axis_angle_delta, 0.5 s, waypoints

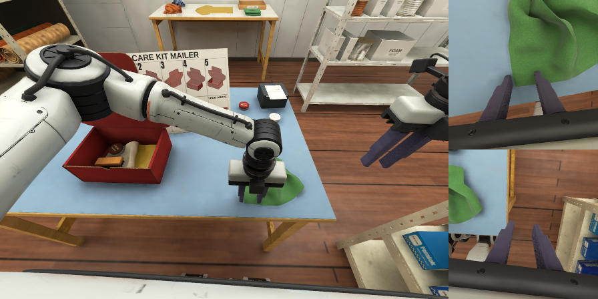R 402 -362 161, 0 0 -100, -5 -100 0, 35. L 355 -65 13, 0 -3 -100, -2 -100 3, 42. Base. Head 3 50. Camera 146 4 492, 64 3 -77, 5 -100 0

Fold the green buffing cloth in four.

right position: 0.0 0.0 0.0
left position: -0.1 -0.4 -0.3; rotation: 0.87 -0.48 0.08 0.1; gripper: 3.0
base: 0.0 0.0 0.0
head: 0.1 0.0
